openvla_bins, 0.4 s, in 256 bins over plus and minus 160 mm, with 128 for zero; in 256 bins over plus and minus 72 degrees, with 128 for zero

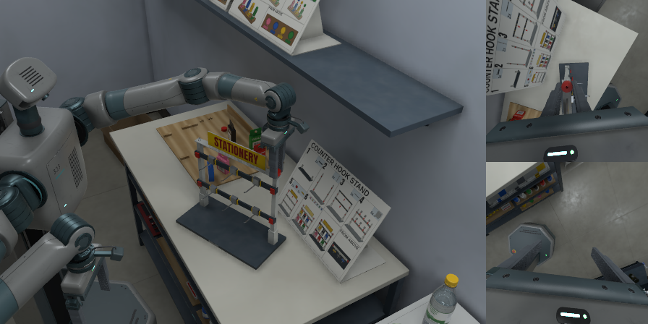R -360 358 1169, 0 80 60, -12 59 -79, 128. L 103 28 1487, 0 80 60, -53 51 -68, 27. Base. Camera 1999, 0 -80 -60

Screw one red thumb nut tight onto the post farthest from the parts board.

128 128 128 128 128 128 255 128 128 128 127 128 128 83 128 128 128
